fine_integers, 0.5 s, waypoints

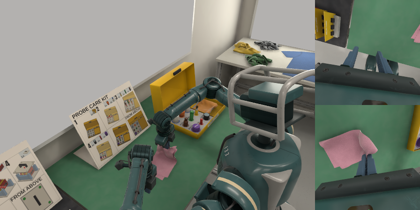R 444 -62 899, 4 -28 -96, 10 -95 28, 3. L 323 271 972, 1 0 -100, 9 -100 0, 49. Base. Camera -57 705 1753, 49 -67 -56, -81 -59 0
44417,-6168,89857,28523,1581,352,260,32266,27136,97228,-31376,-1359,-205,4880,0,0,0

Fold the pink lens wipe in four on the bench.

44260,-2566,87857,26656,1446,527,0,32188,27160,97135,-31383,-1360,-205,4880,-7,-9,0
